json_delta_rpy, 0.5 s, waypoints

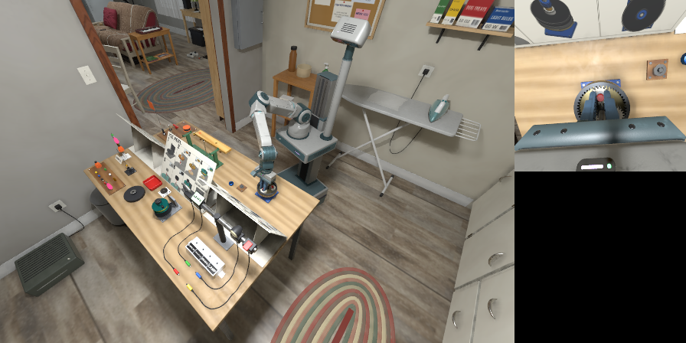R 580 311 907, 14 5 -99, 27 -96 -1, 12. Base. Camera 1014 924 1811, -38 -58 -72, -84 55 -1

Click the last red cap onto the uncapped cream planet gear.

{"arm": {"position": {"x": -0.5, "y": 0.2, "z": -2.2}, "grip": 0.00}, "base": {"forward": 0.1, "left": 0.0, "turn_left": 0.0}}
